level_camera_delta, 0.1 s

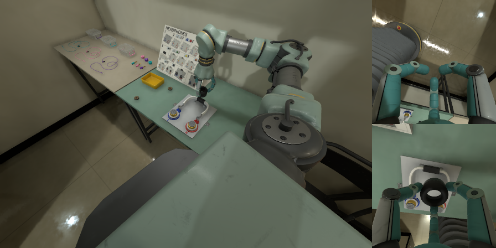R 85 441 521, 1 100 0, 52 0 -85, 54, tips 0 -34 147, 31 17 146, -30 18 147. L -469 381 -97, 0 100 0, -96 0 -28, 22, tips 0 19 133, 17 -10 132, -17 -9 133. Base. Head -41 55. Camera 581, 0 82 57, 100 0 0

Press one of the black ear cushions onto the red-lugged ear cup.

R428505467500486500496t500501499i498499499m501499500 L500500500500500500501t500499500i500500500m500500500 B500500500 E501500
